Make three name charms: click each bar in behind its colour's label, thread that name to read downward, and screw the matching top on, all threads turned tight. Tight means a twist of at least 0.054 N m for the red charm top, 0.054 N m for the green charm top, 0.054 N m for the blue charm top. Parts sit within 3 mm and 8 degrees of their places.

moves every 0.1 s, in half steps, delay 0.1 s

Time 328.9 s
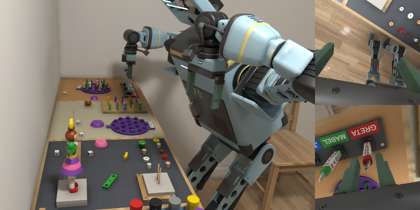C521 R473623663501600499515499401015e546573686 L539580466501600500450501587110e594545416

hold
R500500500500508500500
R500500500500546500500e500506500
R500500500500588500500
R500500500500606500500e500502500
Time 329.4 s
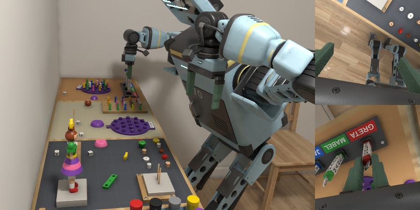C521 R473623663501600499491499400015e546573686 L539580466501600500450501587110e594545416

R500500500500610500500
R500500500500610500500e500498500
R500500500500610500500
R500500500500610500500e498494499
R498500499500610500500e500498500
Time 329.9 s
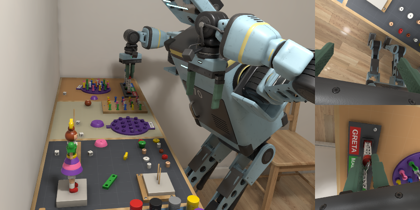C521 R473623663501600499406500466015e546572686 L539580466501600500450501587110e594545416

R498500499500610500500
R498500499500610500500e500494500
R498500499500610500500e500500500
R498500499500610500500
R498502499500610500500e500494500
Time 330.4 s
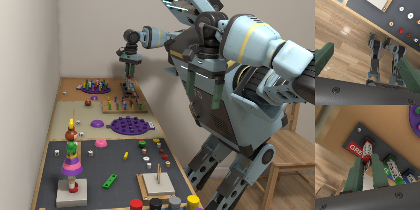C521 R473623663501600499422501563015e546570686 L539580466501600500450501587110e594545416

R498502499500610500500e500498500
R497502500500610500500e502502501
R497502500500610500500
R497502500500610500500e500494500
R497502500502610501500
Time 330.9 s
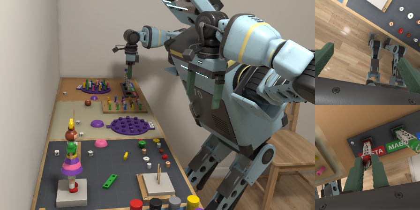C521 R473623663501600499514501599015e546569686 L539580466501600500450501587110e594545416

R497502500502612501500e500498500
R497502500500610500500
R497502500499610502500e498496499
R497502500502610501500e504498501
R497502500502612501500
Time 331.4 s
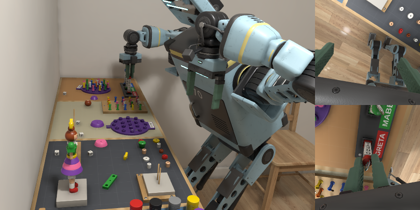C521 R473623663501600499592500539015e546568686 L539580466501600500450501587110e594545416

R497502500500612500500e500492500
R499502502499610502500e501498498
R499502502500608500500
R499502502500610500500e498492499
R499502502502602501500
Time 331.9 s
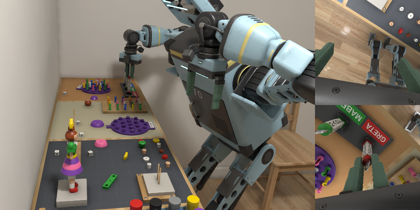C521 R473623663501600499580499441015e546565686 L539580466501600500450501587110e594545416

R500502500502566501500e498498499
R500502500500524500500
hold
hold
R500502500500500500513
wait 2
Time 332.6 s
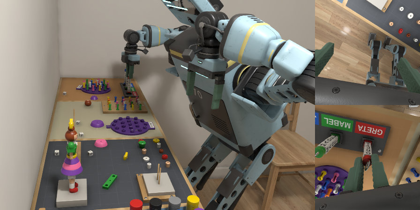C521 R473623663500600499559499419015e546565686 L539580466501600500450501587110e594545416

hold
hold
hold
R500500500500476500500
R500500500500434500500e502508501
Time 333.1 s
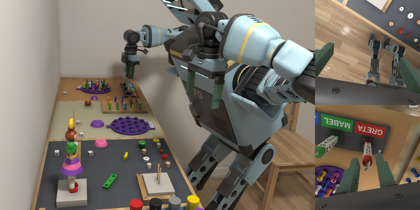C521 R473623663500600499565499424028e546565686 L539580466501600500450501587110e594545416

R499500502500404500500
R499500502500396500500e502506501
R500500500500394500500e502510501
R500500500500396500500
R500500500500396500500e502508501
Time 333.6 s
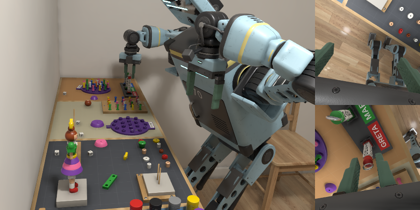C521 R473623663500600499600500508028e546567686 L539580466501600500450501587110e594545416

R500500500500394500500
R500500500500394500500e500506500
R500500500500396500500e500506500
R500500500500396500500e497510500
R500500500500394500500
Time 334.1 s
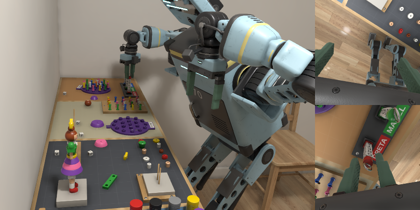C521 R473623663500600499549501587028e546569686 L539580466501600500450501587110e594545416

R500500500500394500500e500504500
R500500500500396500500e500508500
R498498499500396500500
R500500500500396500500e497508500
R500500500500394500500
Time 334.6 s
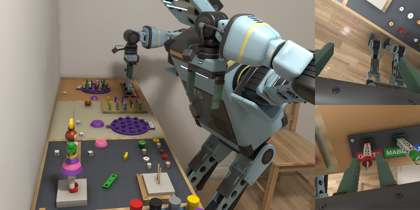C521 R473623663500600499454501589028e546570686 L539580466501600500450501587110e594545416

R500500500500394500500e502508501
R500500500500396500500
R500500500502394501500e498502499
R500500500502394501500e500508500
R500500500500396500500
